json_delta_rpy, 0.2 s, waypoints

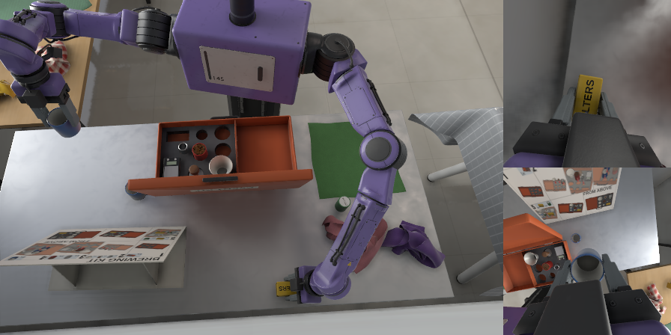R 386 -388 403, 24 5 -97, 20 -98 0, 55. L 635 250 41, 11 -39 -91, -97 -22 -3, 44. Base. Camera 727 160 1111, -39 -8 -92, -19 98 -1

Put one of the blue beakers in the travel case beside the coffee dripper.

{"right": {"position": {"x": -0.1, "y": 0.2, "z": 0.4}, "rotation": {"roll": -0.1, "pitch": 0.0, "yaw": 0.0}, "grip": 0.53}, "left": {"position": {"x": -4.7, "y": 3.8, "z": 15.1}, "rotation": {"roll": 0.0, "pitch": -0.1, "yaw": 0.0}, "grip": 0.44}, "base": {"forward": -0.1, "left": 0.0, "turn_left": 0.0}}
